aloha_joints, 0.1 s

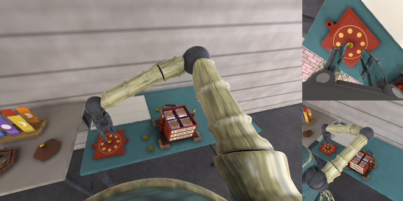R joints 104 11 71 113 97 70 -109, 544 166 105, 0 -1 -100, 47 -88 1, 44. Torso joints 618. Base. Head -10 41. Camera 133 -14 695, 74 -13 -66, -17 -98 0
[1.811, 0.188, 1.238, 1.970, 1.685, 1.226, -1.903, 0.39, 0.618, 0.000, 0.000, 0.000, -0.174, 0.722]

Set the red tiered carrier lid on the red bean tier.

[1.792, 0.163, 1.226, 1.946, 1.660, 1.209, -1.905, 0.39, 0.619, 0.000, 0.000, 0.000, -0.171, 0.722]
